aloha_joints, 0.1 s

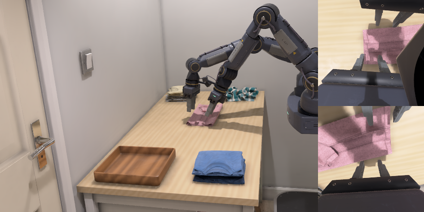R joints -31 79 -23 36 2 69 -145, 650 56 66, 11 0 -99, 19 98 3, 40. L joints -28 46 -20 105 -46 15 44, 547 111 61, 44 0 -90, -17 -98 -8, 41. Torso joints 482. Base. Camera 257 1844 634, 29 -91 -28, -96 -28 -8
[-0.491, 0.797, -0.352, 1.827, -0.802, 0.258, 0.768, 0.37, -0.540, 1.380, -0.403, 0.627, 0.036, 1.196, -2.530, 0.36, 0.482, 0.000, 0.000, 0.000]

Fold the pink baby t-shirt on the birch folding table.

[-0.579, 0.843, -0.468, 1.855, -0.785, 0.155, 0.905, 0.37, -0.551, 1.446, -0.380, 0.539, 0.021, 1.227, -2.582, 0.36, 0.482, 0.000, 0.000, 0.001]
